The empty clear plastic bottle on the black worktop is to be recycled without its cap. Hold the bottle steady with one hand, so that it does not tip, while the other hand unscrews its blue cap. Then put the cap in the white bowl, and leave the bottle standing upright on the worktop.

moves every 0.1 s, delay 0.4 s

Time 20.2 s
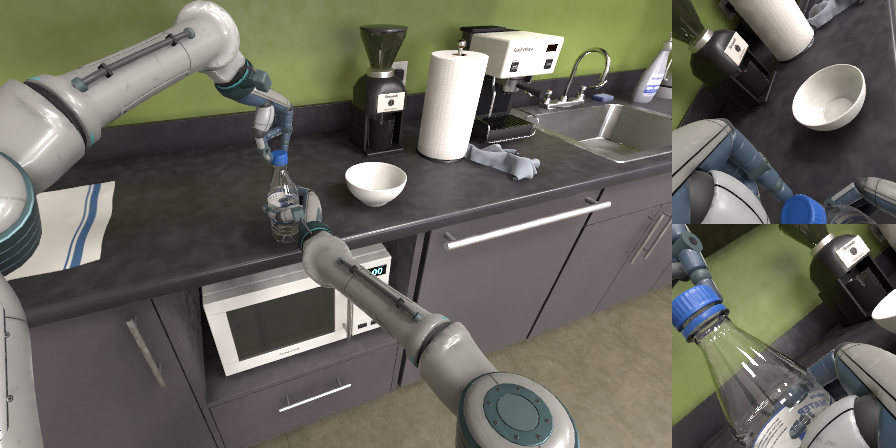C535 R470594406415512551550485586034t515518621i521572623m504563622r488565619l473573608e541586287 L476564402500600500446500416013t515476622i515432623m507464586r491469578l482468570e430536305

Rt504524494i499483496m500494498r500496499 L501500500500493500500t501490497i501510498m500502496r500501496l502501496
L500500500500484500500t501489497i501511498m500502496r500501496l501500496
L500500500500474500500t502488497m500501496r500501496l501501496
L500499499500463500500t503488497i502512498m500501496r500501496l501501496e521478487
L500499499500454501500t503486496i502515497m500501496r500501496l500500497
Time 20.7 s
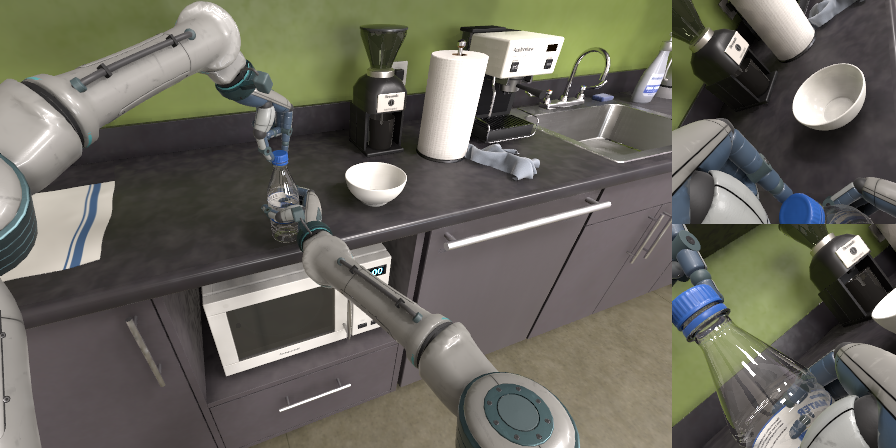C535 R470594406415512551550485586034t515518621i521572623m504563622r488565619l473573608e541586287 L476564402500600500448500415010t515474622i515433623m507466583r492470575l483469566e430535304

L500498500501449501500t503484495i502517496m500501496r500501496l500500498
L500498501501449501500t504482495i503519496m500501496r500501496l500499498e553492500
L501498500501456501500t504479494i503521495m500500496r500500496
L500499500501463501500t504478493r500500496l500499499
Rt502524494r500498499 L500499500500473501500t503477492m500500497
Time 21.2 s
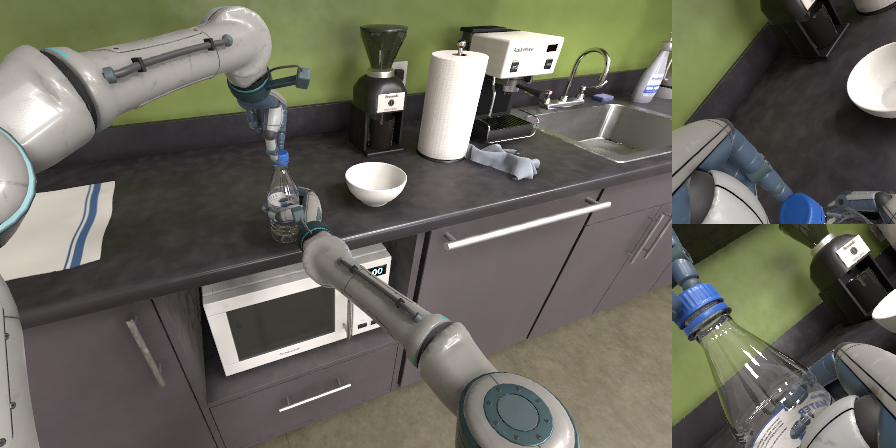C535 R470594406415512551550485586033t516518621i520570622m504563622r488564619l473573608e541586287 L476564402501600499501499400008t514473621i515433623m507468577r492471570l484470560e440526299

L501499500500481501500m500500497r500500497
L501499500500490501500
Rt501524494r500496499
hold
L499499500500500500500
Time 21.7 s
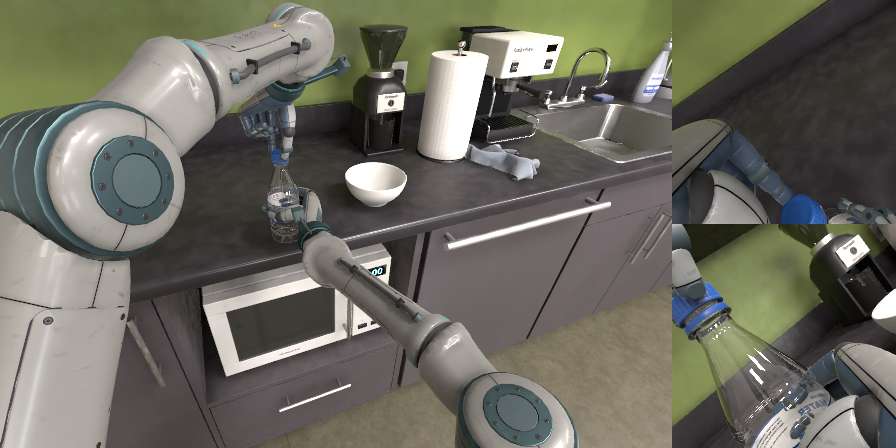C535 R470595406415512551550486586033t516518621i520570622m504562622r488564619l473573608e541586287 L476564402500600500569500428007t515474622i515434623m507468572r492472566l483469557e462528302

Lt503483495i502515497
L500499500t501494499i501505499r500500499l501500500
Lt500501500i500499500r500500501l500500501
Rt500524494r500498499 Lt500503499i500497500r499500500l500500501
Lt500504499i499495500r500500499l500500501
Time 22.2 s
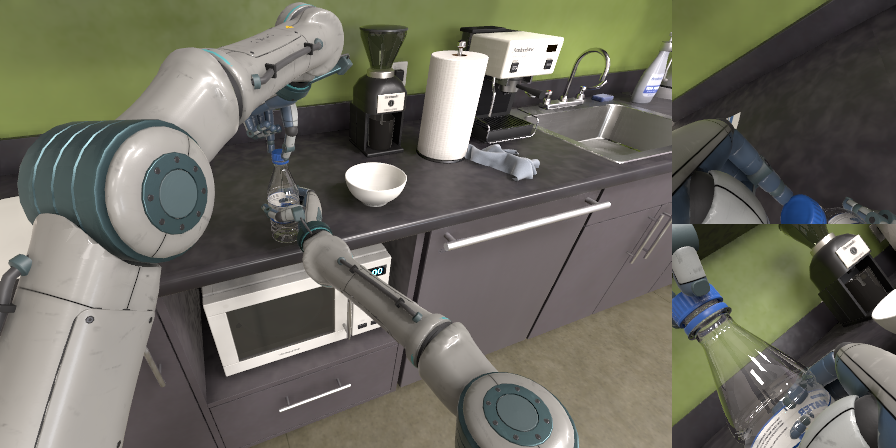C535 R470595406415512551550486586033t516518621i520570622m504562622r488564619l473573608e541586287 L476565402500600500575500434007t514474622i515434623m507468570r492472565l483469557e465530303

Lt501508500i500490500m500499507r500499504l500501505
Rr500495499 Lt501505500m500499506r500499506l500500505
Lt501502500i500495500m499498511l499499507
Lm499498506l500499505
Rr501497499 Li500501500m500499504r500499503l500500506
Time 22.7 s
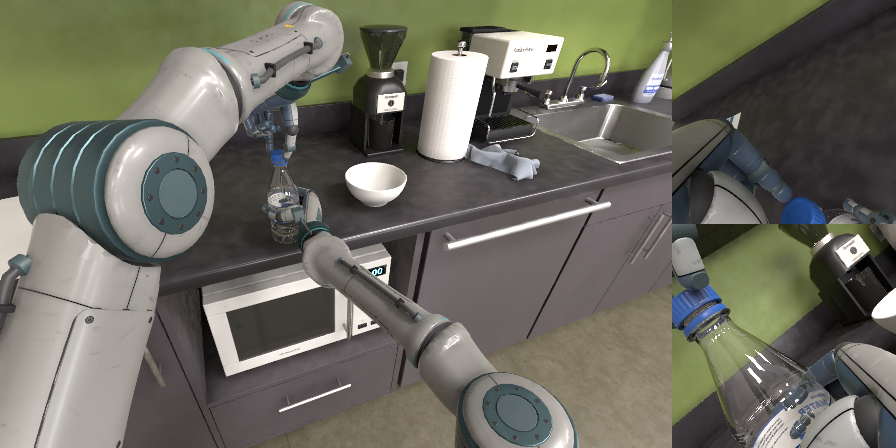C535 R470595406415512551550486586033t515518621i520570622m504562622r488564619l473573608e541586287 L476564402500600500575500434014t514478622i515430623m507468570r492472565l483469557e465530303

Lm500499503r500499503l500500505
L500499500500505500500m500499503r500499503l500499506
L500499500500510499500m500499503r499499503l500499502
L499498500500516499500m500499503r499499503l500499502
L499498500500521500500m500499503l500499502
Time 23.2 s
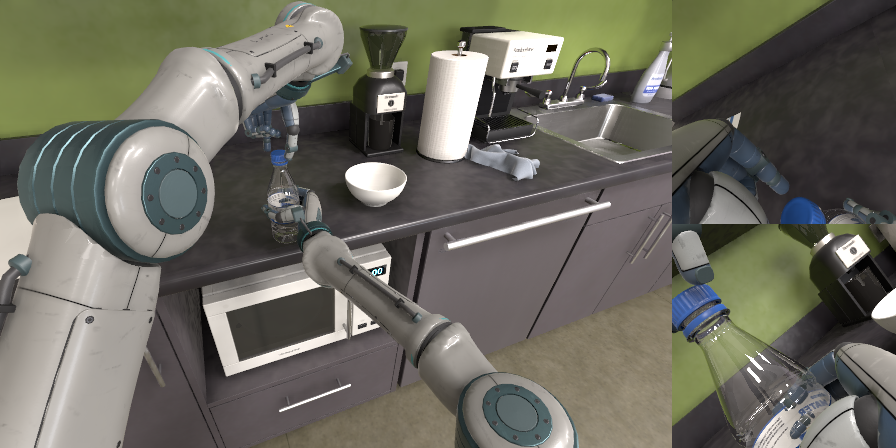C535 R470595406415512551550486586033t515518621i520570622m504563622r488564619l473573608e541586287 L476564402500600500575500434022t515481622i515423623m507466581r492470573l482469566e465530303

L499498500500527500500m500499503e469491491
L500498500499532499500
L500499500499536499500
L500501500500538499500
L500502500500540499500
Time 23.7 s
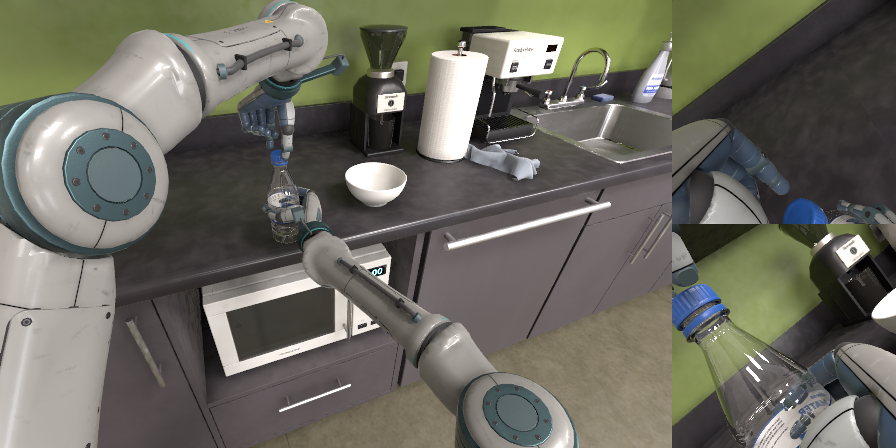C535 R470595406415512551550486586033t515518621i520570622m504563622r488564619l473573608e541586287 L476563402500600500554500416022t515481622i515424623m507465585r491469578l481468570e459526300

L500502501500540500500
L499503501500534500500
L499504501500528499500
L500503500500521499500
L500502500500515500500
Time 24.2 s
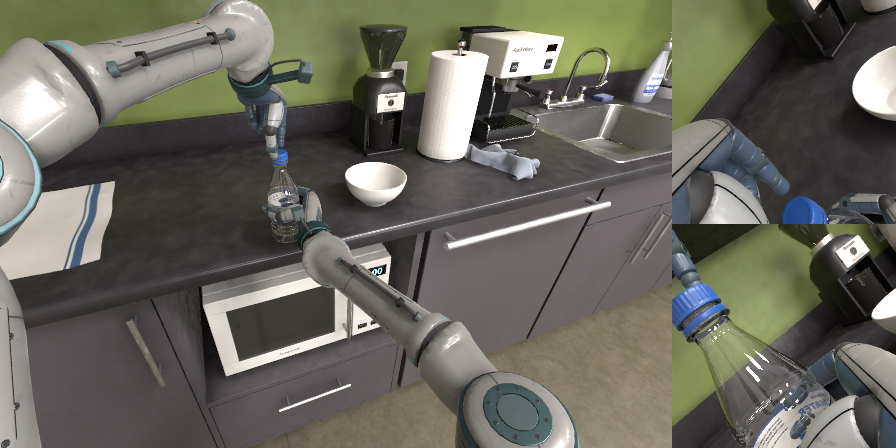C535 R470594406415512551550486586033t515518621i520570622m504563622r488564619l473573608e541586287 L476562402500600500486500401022t515481622i515424623m507464587r491469578l481468571e439527299

L501501499499508500500
hold
L500500500
hold
Lt500496500i500505500
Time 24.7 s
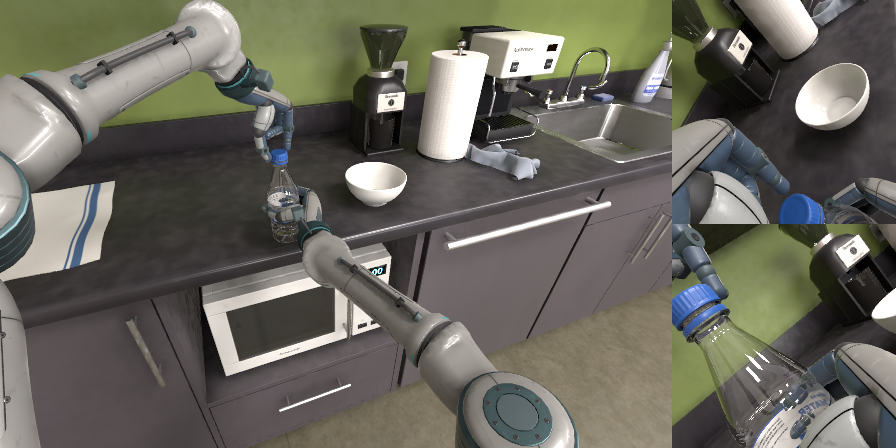C535 R470594406415512551550486586033t515518621i520570622m504563622r488564619l473573608e541586287 L476564402500600501447501415022t515481622i515424623m507464587r491469578l481468571e431535304

L501500500
Lt500496500i500505500
L501501499t500497500i500505500
L501501499t500497501i500505500
Rr500495499 Lt500497500i500505499
Lt500496500i499500500
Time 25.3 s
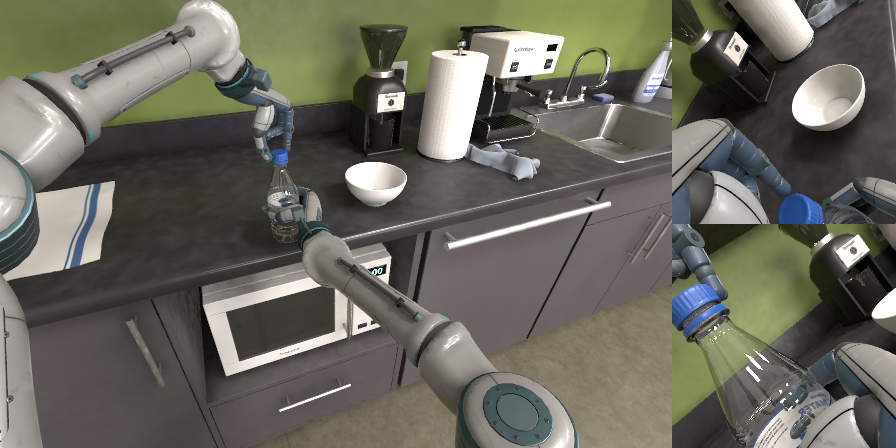C535 R470594406415512551550486586033t515518621i520570622m504563622r488564619l473573608e541586287 L476564402500600500446500416018t515479622i515427623m507464587r491469578l481468571e431535305

Lt500496499i500505500l501500500
Ri500485497r500497499 Lt501489497i502514498m500501497r500501496l501500498
L500500500500497500500t502482494i504523495m500502496l502501496e498501500
L500500500500493500500t502479493i504523494m500502496r500501496
L500500500500484500500t502477492i503522494m500502496r500501496l502500496
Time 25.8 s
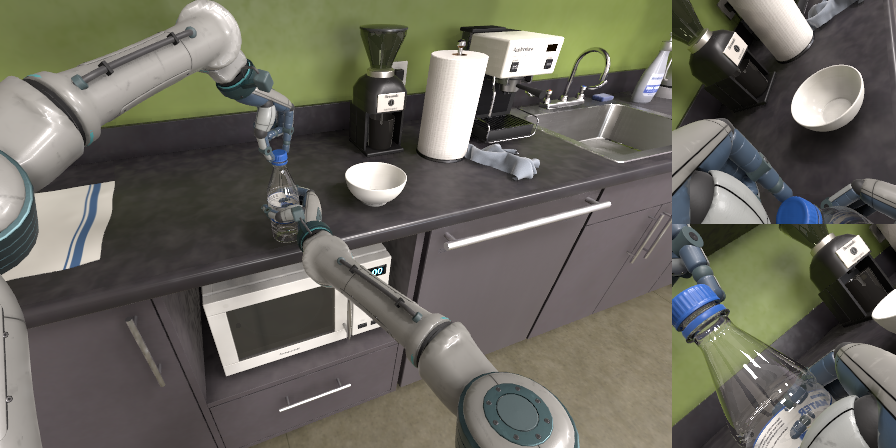C535 R470594406415512551550485586033t514518621i520570622m504563622r488564619l473573608e541586287 L477564402500600500446500416013t515475622i515431623m507464587r491469578l481468571e431535305

L501499500500474501500m500502496r500501496l502500496
L501499499501463501500t504477493m500501496r500501496l501501496
L500499500501454501500t504478493m500501496r500501496l501501496
L499498500501450500500m500501496r500501496l500501496
L500497500501450501500m500501496r500501496e552493500
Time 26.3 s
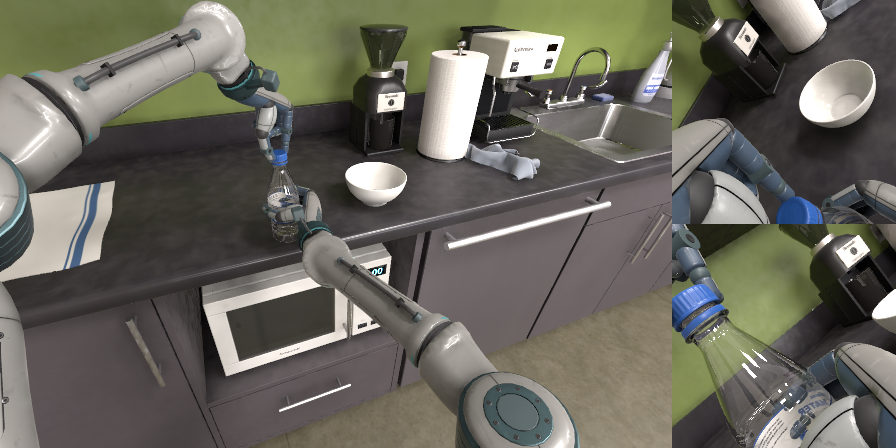C535 R470594406415512551550485586033t514518621i521570622m504563622r487565619l473573608e541586287 L477564402501600500457500410009t514474622i516434623m507466582r491470575l483469566e431534303

Rt503524494m501493497r500495499 L500498500501455501500t504477492m500501496r500501496l500500497
L501498501501464501500m500501496r500500496
L501498500500473501500
Rt502523494m500494498r500498499 L501498499500481501500m500500497r500500497l501499499
L500499500500490501500
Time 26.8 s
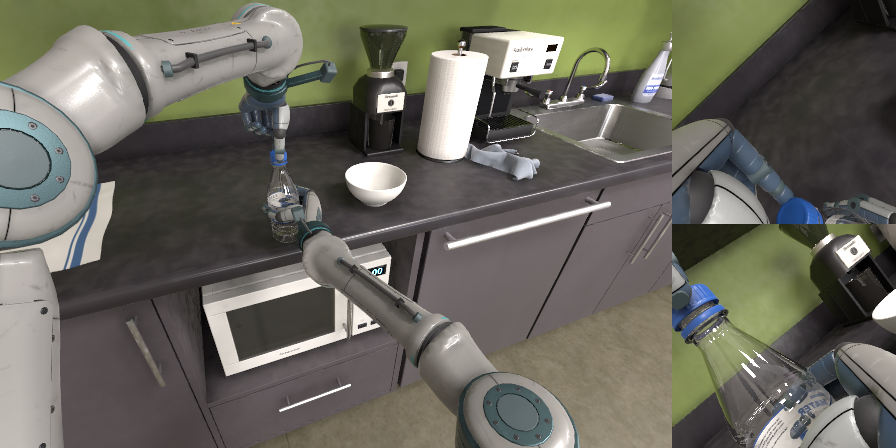C535 R469594406415512551550485586033t514518621i521570622m504563622r487565619l473573608e541586287 L477564402501600500538500407008t514474622i515434623m507468576r492471569l483470559e451524298

Lm500499498r500500497
Rr500495499
hold
Lt503483495i503517496
Rr501498499 Lt501494499i501506499r500500499
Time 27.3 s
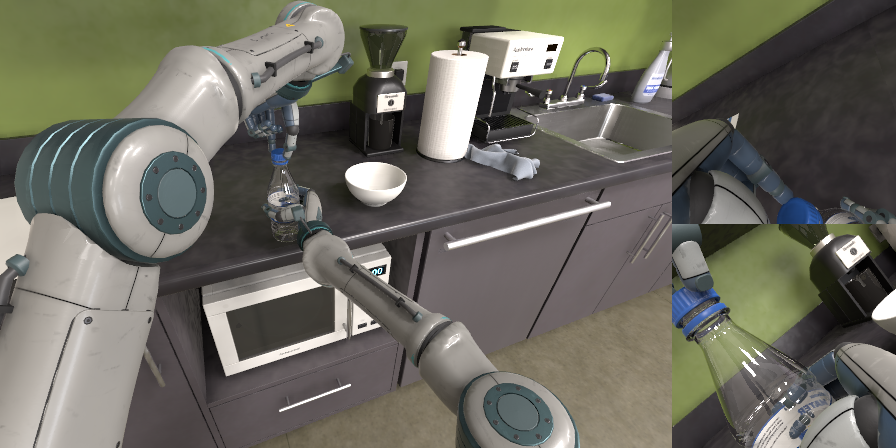C535 R470594406415512551550485586033t515518621i521570622m504563622r487565619l473573608e541586287 L477564402500600500575500434008t515474622i515434623m507468571r492472565l483469556e466530303

Lt500501500i500499500r500500501
Lt499503500i499497500r500500501
Rr500495499 Lt500505500i500496500r499500500
L500499499t500508500i500491500m500500506r500500503l499500506
Lt500504500i500493500m500500508r500500505l499500505
Rr500497499 Lm500498508r500498509l499500509
Lm500499505l500500504
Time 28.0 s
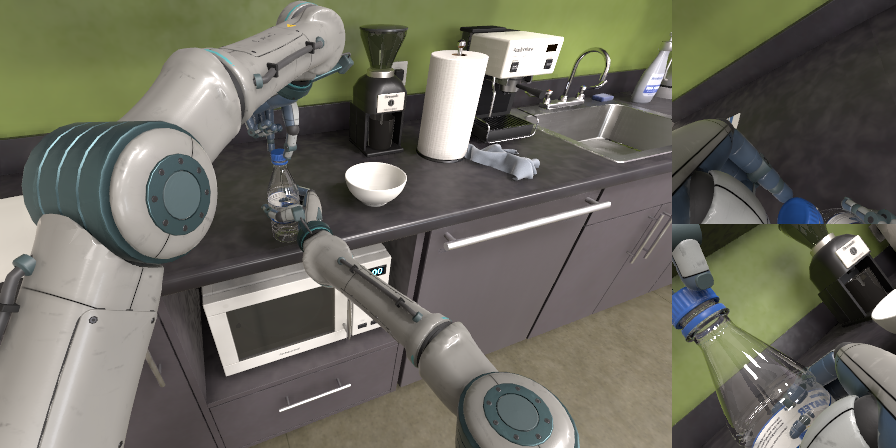C535 R470595406415512551550486586033t515518621i521570622m504563622r488565619l473573608e541586287 L477564402500600500575500434012t515476622i515431623m507468570r492472566l483469556e466530304

Lm500499503r499498506l500499508
Lm500499503
L500499500500505499500i500501500m500499503r500499502l500499505
L500499500500510499500m500499503
L500498500500516499500m499499503
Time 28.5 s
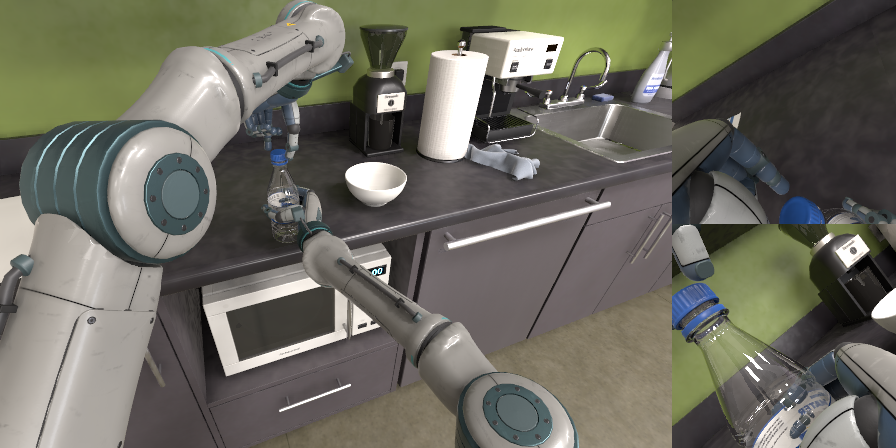C535 R470595406415512551550486586033t515518621i521570622m504563622r487564619l473573608e541586287 L477564402500600500575500434022t515482622i515423623m507467579r492470574l482469564e466530303

L500498500500522500500m499499503
L500498500500528500500m500499503e469490491
L500498500500532499500m500499503
L499499500499536499500m500499502
L500501500499539499500m500499501
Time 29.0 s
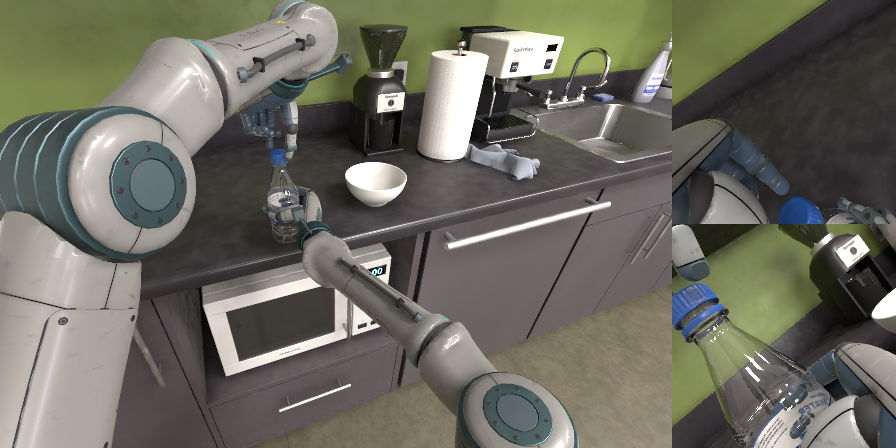C535 R470595406415512551550486586033t515518621i521570622m504563622r487564619l473573608e541586287 L477563402501600500565500424022t515482622i515424623m507466583r491469578l482468570e462527301

L500502500500541499500
L500502500500539499500
L499503500500535499500
L500503501500529499500
L500503501500522500500
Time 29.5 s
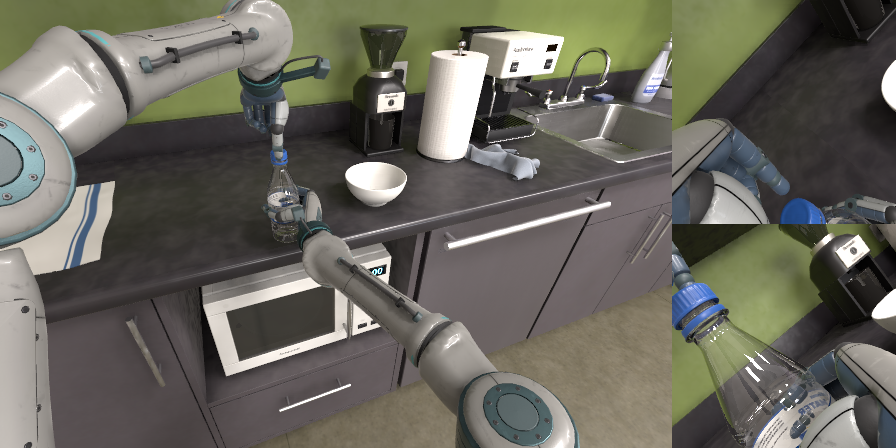C535 R470594406415512551550486586033t515518621i521570622m504563622r487564619l473573608e541586287 L477562402500600499507499400022t515482622i515424623m506464587r491469578l482468570e443525298

L500502500500515500500
L500501499500508500500
hold
hold
Lt500495500i500504500
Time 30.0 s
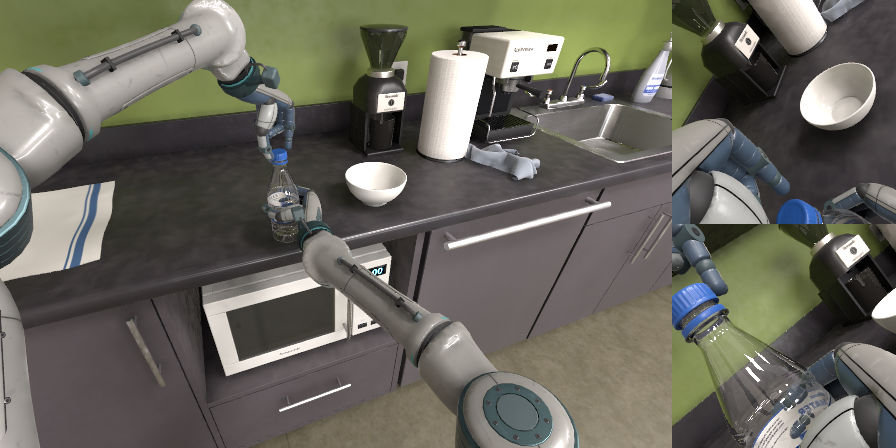C535 R470594406415512551550486586033t515518621i521570622m504563622r487564619l473573608e541586287 L477563402500600500450500413022t515482622i515424623m507464587r491469578l482468570e432534304

hold
L500501500499500500500t500495500i500504500
Lt500495500i499504500
Lt500496500i500504500
Lt500495500i500505500
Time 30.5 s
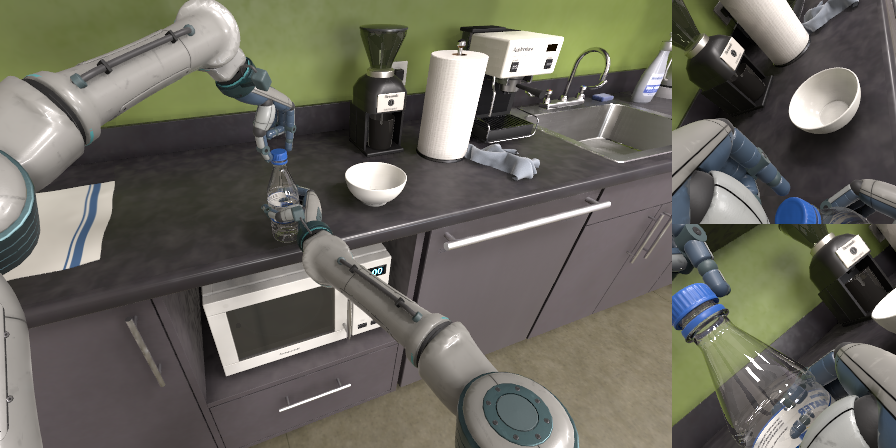C535 R470594406415512551550486586033t515518621i521570622m504563622r487564619l473573608e541586287 L477563402500600500444500417019t515479622i515426623m507464587r491469578l482468570e431535305

L499500499t500499500i500502500
L499500499500499500500t501492498i501509499m500500499r500500498
L500500500500497500500t501486495i502516497m500502496r500501496l501500497e497501500
Rt503523495r501496499 L500500500500494500500t502481493i503521495l502501496
L499500500500487500500t502481493m500502496r500501496
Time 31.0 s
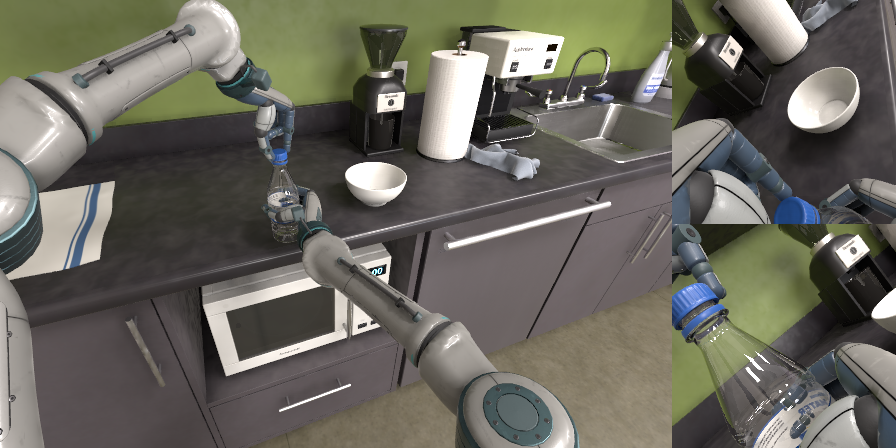C535 R470594406415512551550486586033t515518621i521570622m504563622r487564619l473573608e541586287 L477564402500600499444500417012t515474623i515431623m507464587r491469578l482468570e431536305

L500499500500478500500t503479493i503521495m500502496r500501496l501501496
L501499500500468501500m500502496r500501496l501501496
L500499500501460501500m500501496r500501496l501501496
L500498500501457501500i503523494m500501496r500501496l501500496
L500498500501456501500t503478492m500501496r500501496
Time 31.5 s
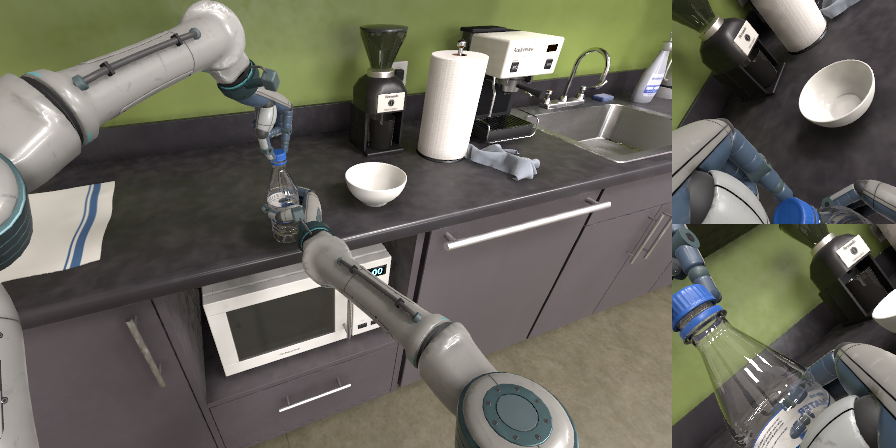C535 R470595406415512551550485586033t515518621i521570622m504563622r488564619l473573608e541586287 L477564402500600499457499410008t514473622i515433623m507466582r492470574l483469566e431534304

L500498500501456501500m500501496r500501496e547497502
L500497500500457501500m500501496r500501496l500500498
L500497500500462501500
L501496500501469501500i504523494m500500497r500500496l500499499
L500495500501477501500
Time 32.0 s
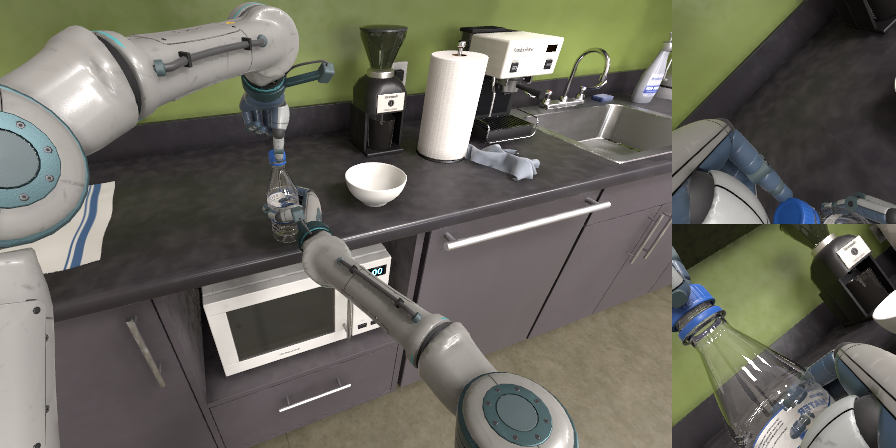C535 R469594406415512551550485586033t514518621i521570622m504562622r488564619l473573608e541586287 L477564402501600499531499405007t514473622i515433623m507468576r492471569l484470560e447524298

L500496500500483501500
L500498500499491500500t503479493m500499498r500499497
hold
hold
hold
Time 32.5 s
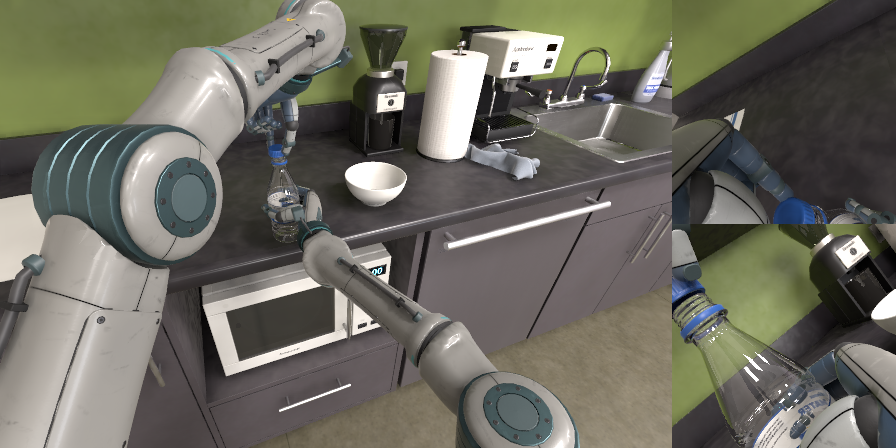C535 R470594406415512551550485585033t515518621i521570622m504562622r488564619l473573608e541586287 L477562402500600500579500439007t515473622i516433623m507468572r492472565l483469557e466531304

Rt502518497i499489498m500496498r500497499 L500498500500503501500
Rt501506499i500496499m500499499r500499500 L500495500500507501500
Rt500499500i500501500m500501500r500501500l500501500 L500492500501510500500
Rt500497500i500503500m500503500r500504500l500503500 L500489500501512500500
Rt499495500i500504501m500504500r500505500l500506499 L502489501501516500500
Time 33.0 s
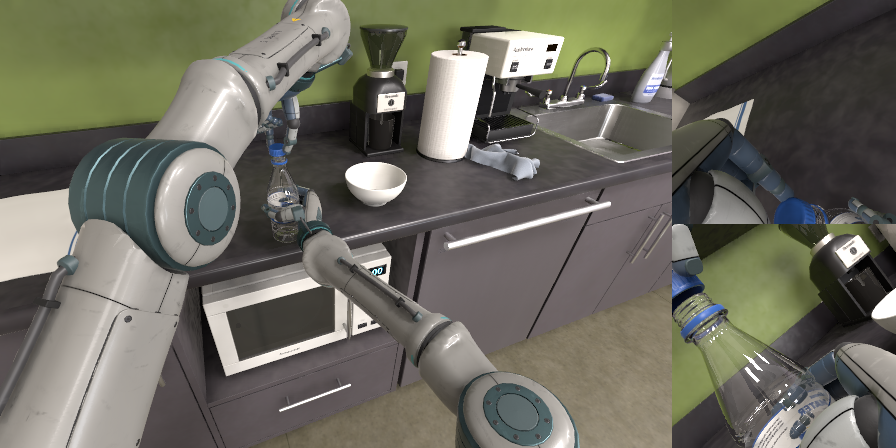C535 R470594406415512551550486586033t515518621i521570622m504562622r488564619l473573608e541586287 L477562402500600499582499442008t515473622i516433623m507467570r492471564l483469557e469535307

Rt499484500i500516501m500523501r500526500l500511498 L507491504503518499500
Rt499471499i500528497m500533501r500534501l500520494 L518494510508516497500
Rt500475499i500528495m500528502l499521492 L528497517512514496500e496494495
Rt500489499i500515496m500521499 L535500520515512496500e500497497
Rr500504500l499508496 L536502521515511496500t504478492i502522494m500500499l501500500
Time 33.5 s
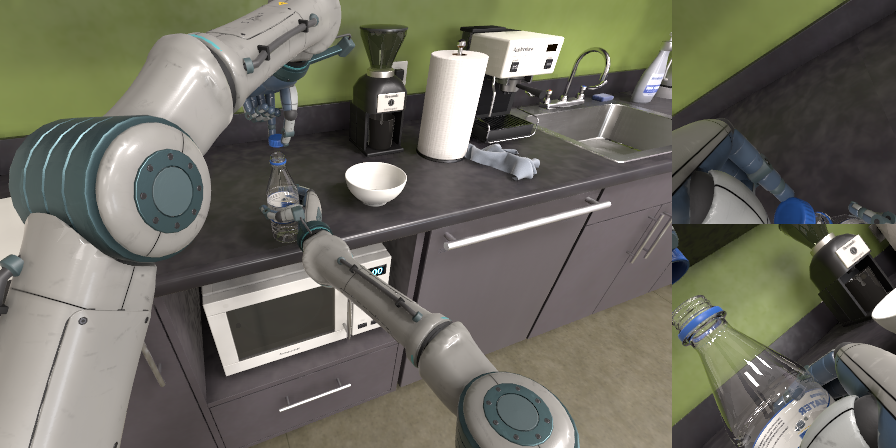C535 R470594406415512551550486586044t516513621i521576623m504567622r487569619l473578607e541586287 L478557402500600501566501425008t515473622i516433623m507467570r492471564l483469557e465529303

Rt500503501r500504499 L536505522514513496500
Rr500504499 L536508522514515496500
L536511522513517497500
L535512522511517498500
L533512521510517498500
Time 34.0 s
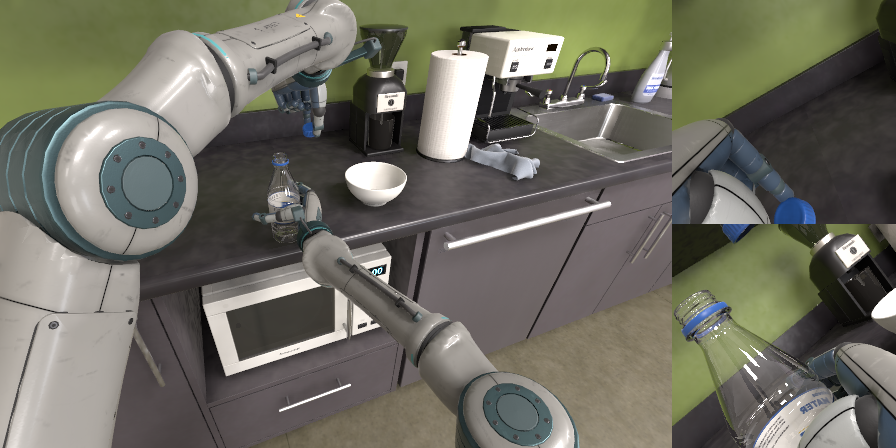C535 R470594406415512551550486586093t515489621i521604619m504604623r487602620l472601599e541586287 L494556412509597523546516413008t516473622i515433623m507467570r492471564l483469556e464527300

L531512520510516498500
L526510517509514498500t500478492
L522509514507512498500
L516506511506509498500
L512505508504506499500
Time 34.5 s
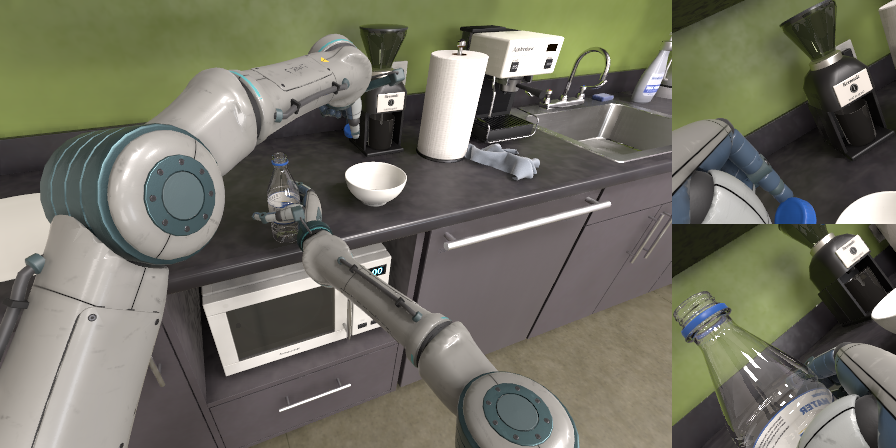C535 R470594406415512551550486586093t515490622i521604619m504605623r487606619l471602598e541586287 L513561424522590537518534408008t517473622i515433623m507467570r492471564l483469556e466532305

L506502504502503499500
hold
hold
R506499496
R514499492
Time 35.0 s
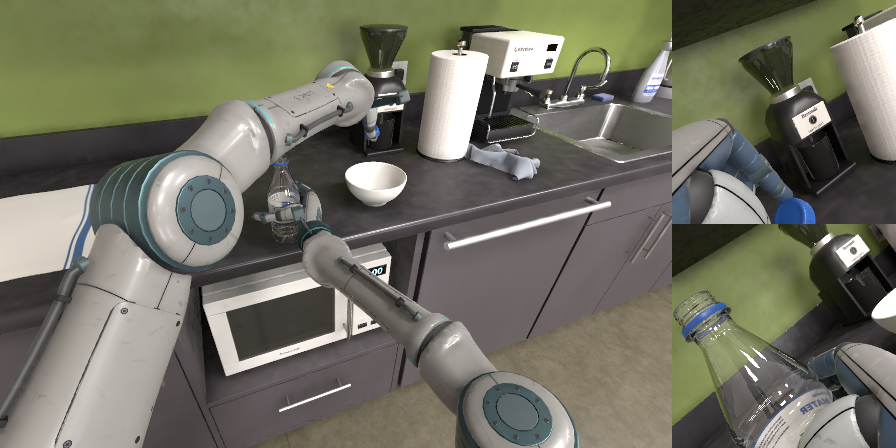C535 R470594406415512551550486586093t515490622i521604619m504605623r487606619l471602598e541586287 L523564430531585542503543410008t516473622i515433623m507467570r492471564l483469556e468539311

R523498488
R526497484
R531497480 L500500500
R535497476500500500500 L500501500
R540495471500501500500 L501505502
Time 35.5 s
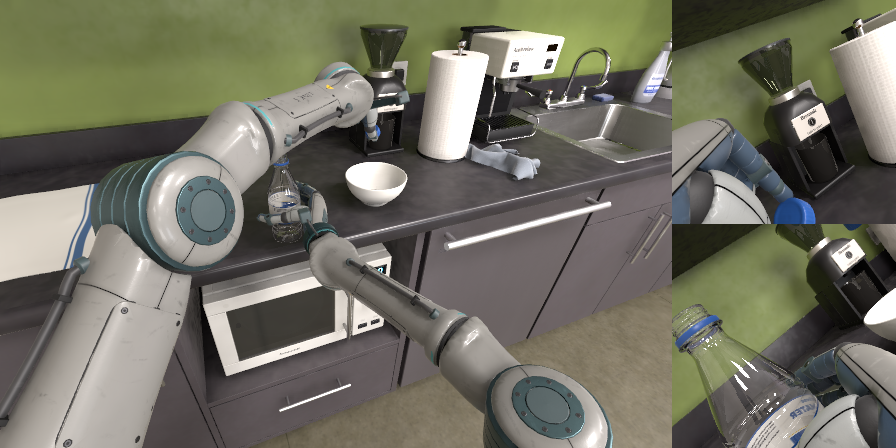C535 R474594403415512552550486585093t515490622i521604619m504605623r487606619l471602598e548584287 L523564430532585542503544410008t516473622i515433623m507467570r492471564l483469556e468540311

R541494465500503500500 L502509503
R540494460500504500500 L503513504
R538494458500505500500e546487474 L504517505
R537495457500505500500 L506523507
R537495457500505500500 L507526509500500499500
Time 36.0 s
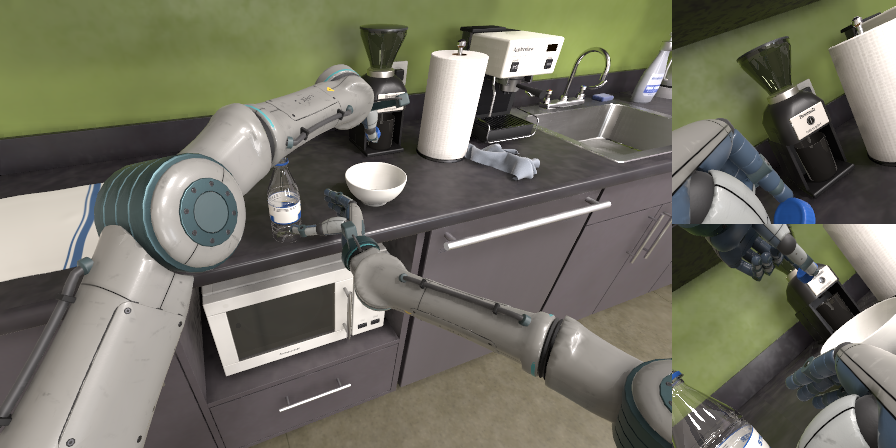C535 R493592390417512554552486584093t515490622i521604619m504605623r487606619l471602598e574576284 L524566431532585542503543410008t516473622i515433623m507467570r492471564l483469556e468540311

R537494457500506500500 L506528509
R537494456500506500500 L506529509
R535494458500505500500 L506528509500500499500
R533495461500505500500 L506529508
R529496467500504500500e523501463 L505529508
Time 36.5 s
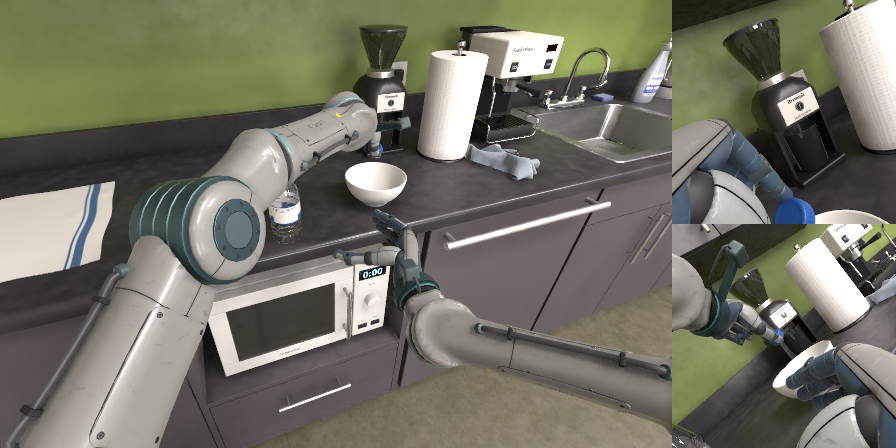C535 R514590367423513562561486578093t515490622i521604619m504605623r487606619l471602598e598568269 L526577434532585542504543410008t516473622i515433623m507467570r492471564l483469556e471546314

R524496473501503500500e518505468 L504527507
R518497480501503500500e513504475 L502523505
R512498486500502500500e508502482 L502519504
R505499493 L501514503t500479492
L501511502
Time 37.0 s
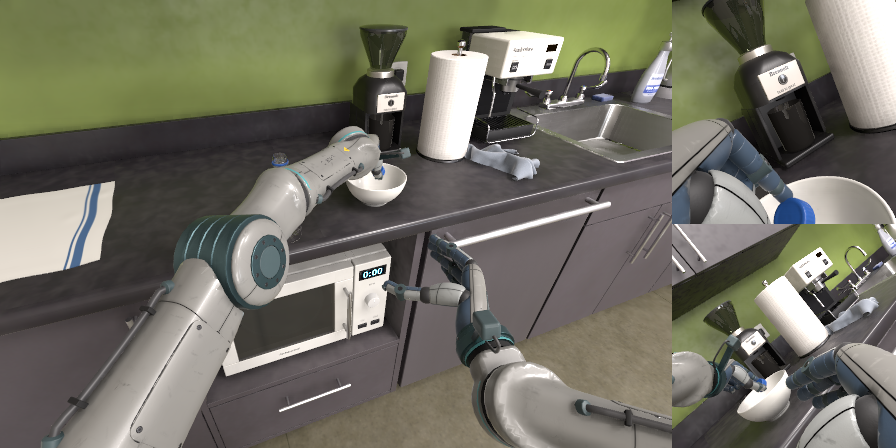C535 R532587346429513570568486572093t515490622i521604619m504605623r487606619l471602598e614565248 L529593439533585542504543410008t516473622i515433623m507467570r492471564l483469556e475559318

hold
hold
hold
hold
Lt502483495i502517496r499500499
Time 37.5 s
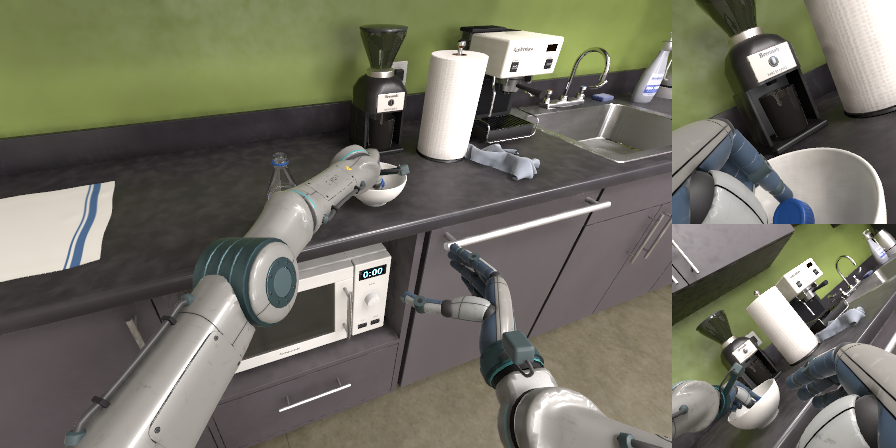C535 R536586341431513571570486570093t515490622i521604619m504605623r487606619l471602598e618566240 L530602440533585542504543410008t514473622i515433623m507467570r492471564l483469556e477568320

Lt501494499i501506499r500500499
Lt500501500i500499500r501500500l501500500
Lt500503500i500497500r501500500l501500500
Lt500505499i500495500r499500500l500500501
Lt501507500i500492500m500500506r499500503l500501505
Lt501505500m500499505r499499510l499500508
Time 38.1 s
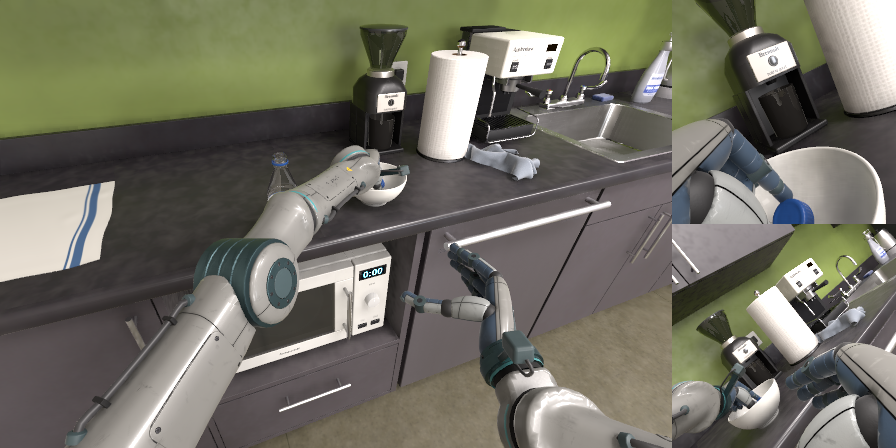C535 R536586341431512571570486570093t515490622i521604619m504605623r487606619l471602598e618566240 L530601440533585542504543410009t514474622i515433623m507467570r492471564l483469556e477568320

Li500496500m500498511r499499509l500501508
Lm500499506r499499505l500499508
Lm500500507r499498505l500498507
Lt500499500m499499505r500499503
Lt500499500m499499505r500499503
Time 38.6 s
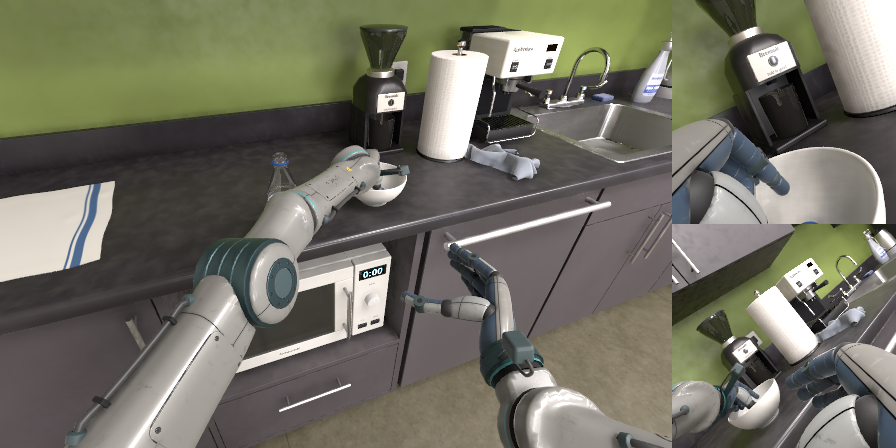C535 R536586341431512571570486570093t515490622i521604619m504605623r487606619l471602598e618566240 L530601440533585542504543410021t515481622i515424623m507467575r492471570l483470562e477568320

L500499500l500499502
L499493498m500499502
L498484497m500498502
L497474495
L497468492l500500501
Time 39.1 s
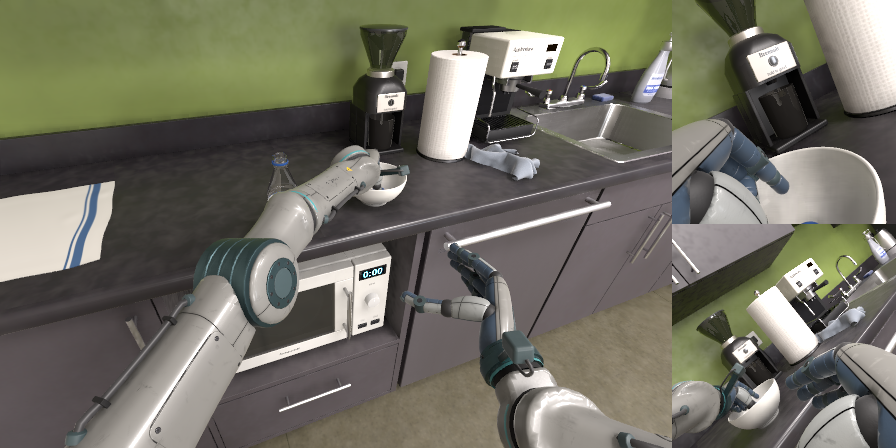C535 R536586341431512571570486570093t515490622i521604619m504605623r487606619l471602598e618566240 L530601440533585542504543410021t515481622i515423623m506466584r492469578l482468569e477568320

L496461487499500500500
L495458480e487456485
L494458472e486449478
L493462467e487449471
L492465465e489455469
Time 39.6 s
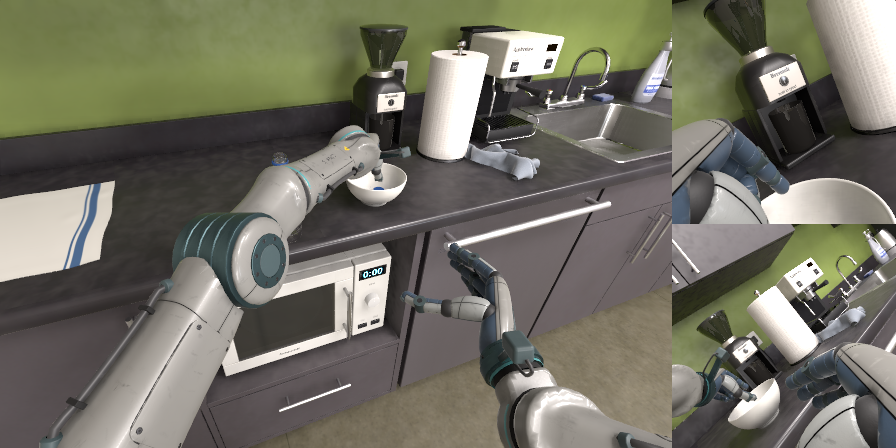C535 R536586341431512571570486570093t515490622i521604619m504605623r487606619l471602598e618566240 L529589438533584542504543410022t515481622i515423623m506464587r492468578l482468570e475558318

L493468466e489463469
L494473470499500500500e489472473
L495477475e490479478
L497483482e492486485
L498489488e493491490
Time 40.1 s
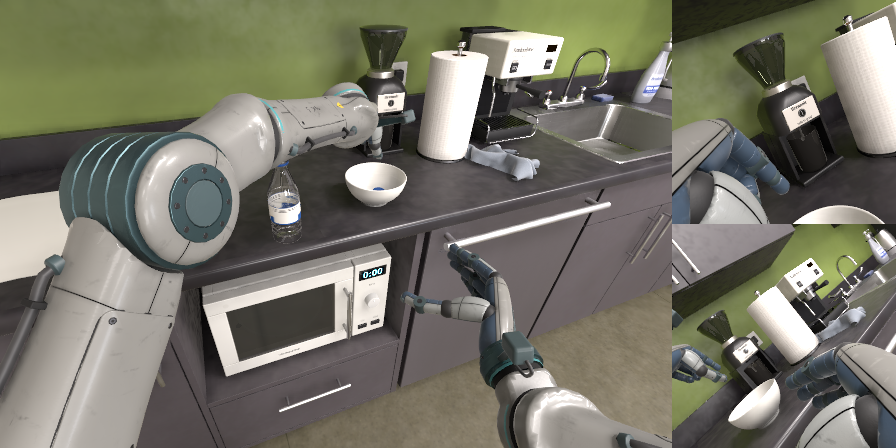C535 R536586341431512571570486570093t515490622i521604619m504605623r487606619l471602598e618566240 L525568421533584542504543410022t515481622i515423623m506464587r492468578l482468570e469532305

L499495494e496496495
Le498499499
hold
hold
hold
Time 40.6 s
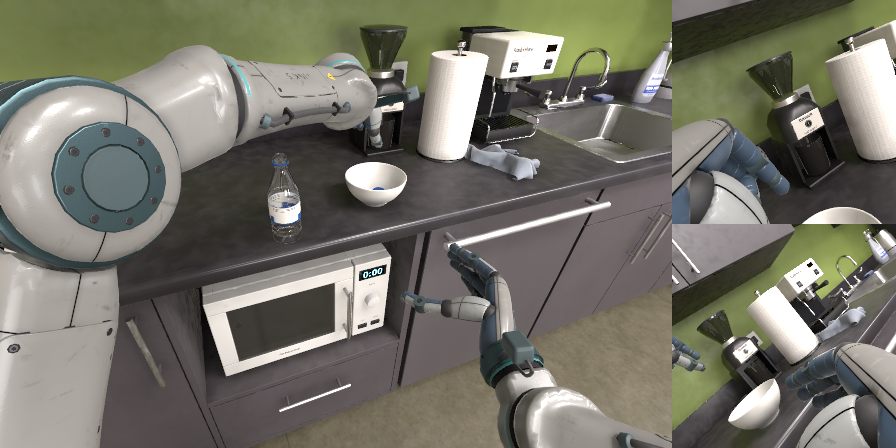C535 R536586341431512571570486570093t515490622i521604619m504605623r487606619l471602598e618566240 L523558411533585542504543410022t515481622i515423623m506464587r492468578l482468570e465521294

hold
hold
hold
hold
hold
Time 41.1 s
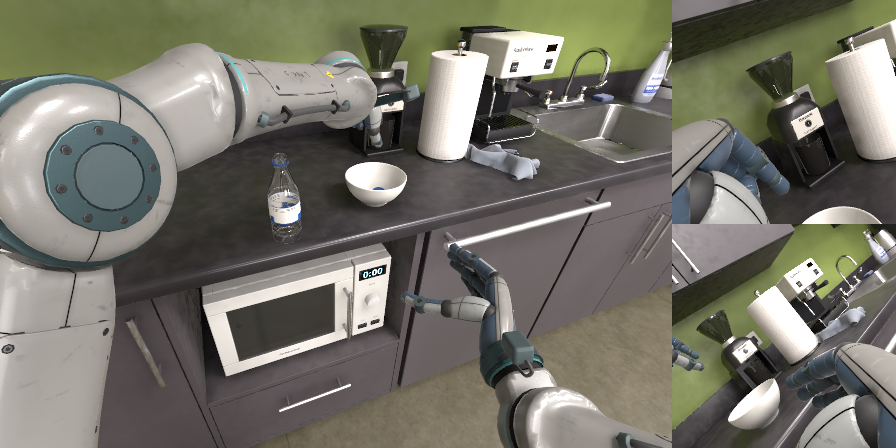C535 R536586341431512571570486570093t515490622i521604619m504605623r487606619l471602598e618566240 L523558410533585541504542410022t515481622i515423623m506464587r492468578l482468570e464521293

hold
hold
hold
hold
hold
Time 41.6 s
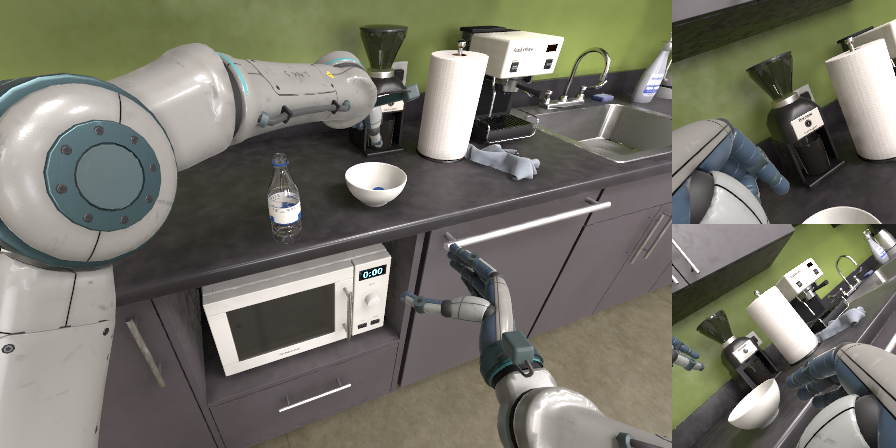C535 R536586341431512571570486570093t515490622i521604619m504605623r487606619l471602598e618566240 L523558411533585541504542410022t515481622i515423623m506464587r492468578l482468570e464521293

done
